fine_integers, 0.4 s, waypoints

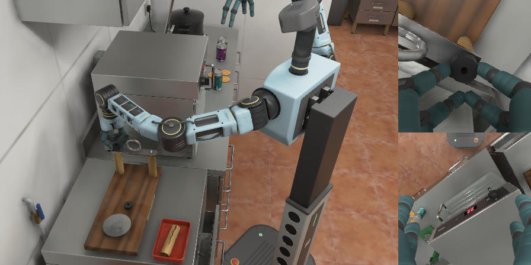R 349 -13 594, 0 0 -100, 0 100 0, 112, tips 19 -66 131, 19 66 131, -19 66 131, -19 -66 131. L 527 497 181, 1 0 -100, 45 89 0, 24, tips 19 19 131, 19 -21 131, -19 -5 127, -19 7 127. Base. Camera -480 1130 1178, 51 -58 -64, -74 -67 1
34914,-1343,59395,-17,-31402,14,11170,1858,-6584,13116,1857,6568,13122,-1857,6568,13122,-1857,-6569,13122,52684,49728,18108,7240,30510,15,2373,1920,1913,13100,1857,-2080,13098,-1857,-530,12705,-1857,653,12730,0,0,0

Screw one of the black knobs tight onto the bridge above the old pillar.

34873,-1351,59397,-16,-31412,15,11170,1858,-6583,13116,1857,6567,13123,-1857,6567,13123,-1857,-6567,13123,52186,49125,18171,13213,28493,48,841,1812,-87,12299,1957,838,11693,-1857,1076,11801,-1857,-960,11826,-19,-4,3
